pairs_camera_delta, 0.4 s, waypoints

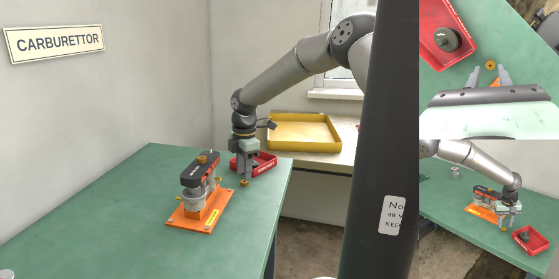R 104 102 948, 3 93 36, 34 33 -88, 39. Camera 482, -3 -93 -36

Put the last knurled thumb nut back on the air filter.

position x=+2 y=+26 z=+7 rotation rx=+0.0 ry=+0.1 rz=+0.0
